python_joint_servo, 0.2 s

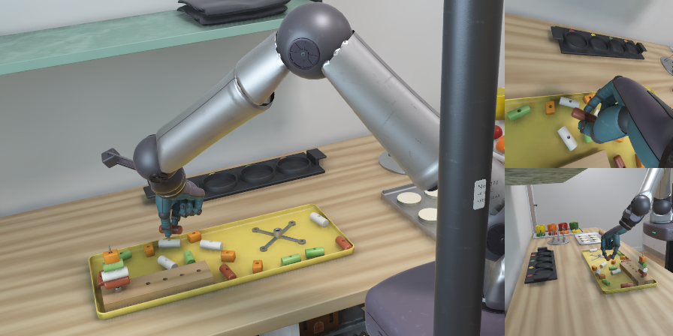R joints -55 44 -8 81 -42 49 117, 530 384 901, 12 17 -98, 80 -60 0, 5, tips 15 33 124, 16 62 126, 7 43 69, -10 41 61, -22 40 55. Torso joints 637. Base. Camera -553 525 1498, 87 -26 -41, -32 -94 -9
arm.servo_j([-0.956, 0.776, -0.139, 1.412, -0.735, 0.862, 2.046])
arm.gripper.move(0.005)
arm.move_thumb(0.015, 0.033, 0.124)
arm.move_index(0.016, 0.062, 0.126)
arm.move_middle(0.007, 0.043, 0.069)
arm.move_ring(-0.010, 0.041, 0.061)
arm.move_little(-0.022, 0.040, 0.055)
torso.move(0.637)
base.move(0.000, 0.000, 0.000)

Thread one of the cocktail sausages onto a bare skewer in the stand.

arm.servo_j([-0.833, 0.656, -0.160, 1.566, -0.771, 0.707, 1.921])
arm.gripper.move(0.000)
arm.move_thumb(0.015, 0.038, 0.123)
arm.move_index(0.016, 0.058, 0.124)
arm.move_middle(0.007, 0.043, 0.068)
arm.move_little(-0.021, 0.040, 0.055)
